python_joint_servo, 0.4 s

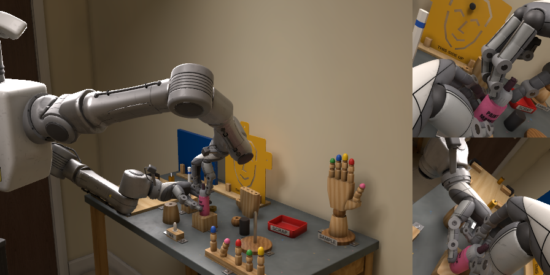R joints 27 107 -64 107 -30 42 83, 421 -459 948, 1 0 -100, 37 93 0, 17, tips 16 32 134, 26 65 136, 7 65 135, -11 46 60. L joints 54 -13 -91 72 -21 -44 160, 422 -455 893, -7 -90 -42, -100 8 0, 24, tips 15 -29 134, 27 -70 135, 7 -70 135, -11 -47 60. Torso joints 733. Base. Camera -908 -1233 1521, 84 48 -25, 49 -87 -2
right.servo_j([0.479, 1.875, -1.120, 1.861, -0.530, 0.738, 1.451])
right.gripper.move(0.017)
right.move_thumb(0.016, 0.032, 0.134)
right.move_index(0.026, 0.065, 0.136)
right.move_middle(0.007, 0.065, 0.135)
right.move_ring(-0.011, 0.046, 0.060)
left.servo_j([0.940, -0.223, -1.588, 1.249, -0.372, -0.774, 2.790])
left.gripper.move(0.024)
left.move_thumb(0.015, -0.029, 0.134)
left.move_index(0.027, -0.070, 0.135)
left.move_middle(0.007, -0.070, 0.135)
left.move_ring(-0.011, -0.047, 0.060)
torso.move(0.733)
base.move(0.000, 0.000, 0.000)

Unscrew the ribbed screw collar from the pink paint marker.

right.servo_j([0.676, 1.614, -1.051, 1.599, -0.882, 1.452, 1.033])
right.gripper.move(0.002)
right.move_thumb(0.017, 0.054, 0.126)
right.move_index(0.024, 0.054, 0.132)
right.move_middle(0.006, 0.056, 0.131)
left.servo_j([0.939, -0.223, -1.588, 1.249, -0.374, -0.773, 2.791])
left.gripper.move(0.010)
left.move_thumb(0.018, -0.074, 0.113)
left.move_index(0.023, -0.048, 0.126)
left.move_middle(0.006, -0.048, 0.125)
